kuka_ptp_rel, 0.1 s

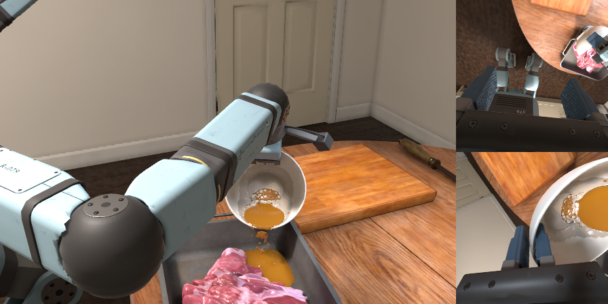R joints 94 64 -92 108 105 -53 70, 607 -294 195, 32 56 -76, -38 -66 -65, 13. L joints 126 1 -93 59 -57 106 -119, 588 -53 495, 0 0 -100, 0 -100 0, 94. Torso joints 134. Camera 180 -1124 634, 35 84 -43, 92 -39 -1

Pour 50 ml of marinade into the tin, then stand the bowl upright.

R: PTP_REL {A1 -0.04, A2 0.06, A3 0.03, A4 0.07, A5 0.03, A6 0.09, A7 -0.01}
R: GRIP(0.0)
